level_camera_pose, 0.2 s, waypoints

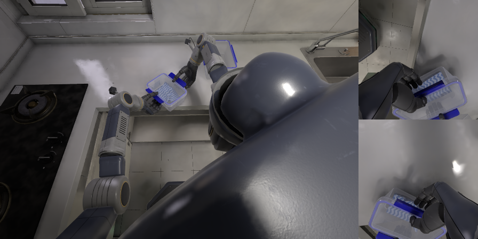R -19 603 569, -78 33 -52, 27 94 19, 27, tips 15 25 124, 21 67 125, 4 68 126, -13 68 121, -27 70 109. L -118 604 470, 58 25 78, 15 -97 20, 27, tips 15 -25 125, 21 -67 125, 4 -67 125, -13 -68 121, -27 -70 110. Camera 1453, 0 87 49, 100 0 0
R495651392422533448527594519027t500500500i500500500m500500500r500500500l500500500 L471651367558525578515403520027t500500500i500500500m500500500r500500500l500500500

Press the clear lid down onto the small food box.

R495651392422534448528594519012t501508499m500501500 L471651368558525577515403520012t500493499
